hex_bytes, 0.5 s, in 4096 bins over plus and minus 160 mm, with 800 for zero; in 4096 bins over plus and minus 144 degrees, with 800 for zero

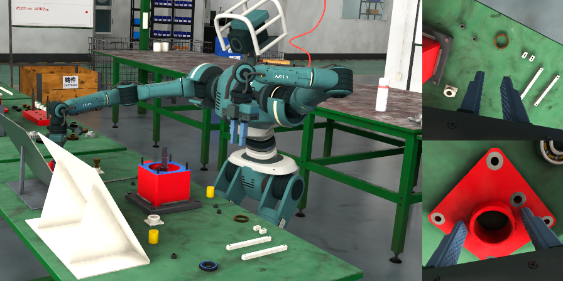R -553 627 2156, 0 100 0, 8 0 -100, 75. L 104 401 1720, -1 100 1, 71 2 -70, 24. Base. Camera 654, 1 23 97, 100 -6 0

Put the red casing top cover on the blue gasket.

8007FC8038017FF80091C800800800800800800C88800800800
